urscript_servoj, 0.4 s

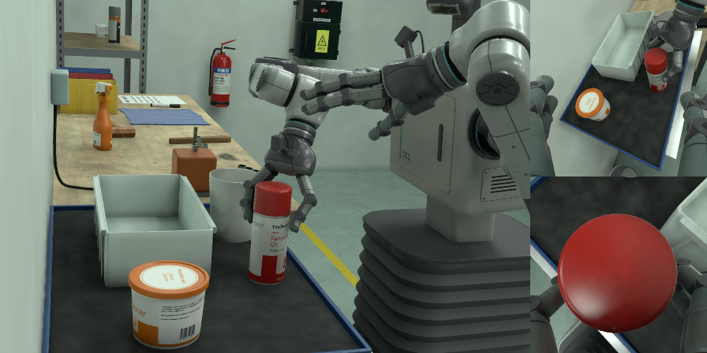R joints 99 2 -85 80 -105 68 -57, 517 230 1076, 36 40 -84, 74 -67 0, 68, tips 0 -45 145, 12 41 147, -12 41 147. L joints 38 62 19 92 -75 100 -152, 487 432 1299, 50 -67 -55, -86 -35 -37, 126, tips 0 75 145, 12 -74 147, -12 -74 147. Torso joints 272. Camera 870 1291 1467, -29 -92 -27, -96 28 8
servoj([1.7242, 0.0296, -1.4829, 1.3928, -1.8379, 1.1823, -0.9889]) # right
rq_move(117) # right
set_thumb([0.000, -0.045, 0.145]) # right
set_index([0.012, 0.041, 0.147]) # right
set_middle([-0.012, 0.041, 0.147]) # right
servoj([0.6667, 1.0781, 0.3297, 1.6136, -1.3132, 1.7477, -2.6549]) # left
rq_move(0) # left
set_thumb([0.000, 0.075, 0.145]) # left
set_index([0.012, -0.074, 0.147]) # left
set_middle([-0.012, -0.074, 0.147]) # left
set_torso([0.272])

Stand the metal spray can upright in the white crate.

rq_move(166) # right
set_thumb([0.000, -0.020, 0.142]) # right
set_index([0.012, 0.021, 0.144]) # right
set_middle([-0.012, 0.022, 0.144]) # right
